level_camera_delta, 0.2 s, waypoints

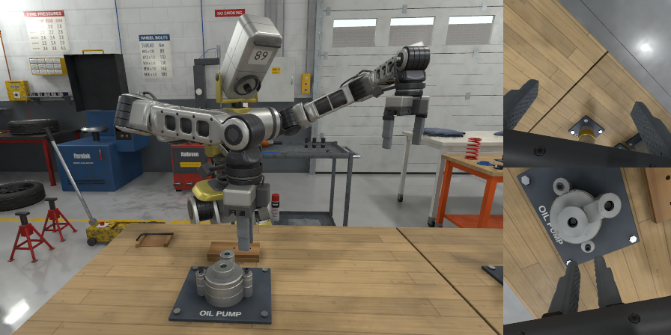R -14 272 479, 0 100 0, 22 0 98, 19. L 403 128 735, 0 100 0, 89 0 45, 110. Base. Camera 404, 0 26 97, 100 1 0

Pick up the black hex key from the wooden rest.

R500500500500500500500 L500500500 B500500490
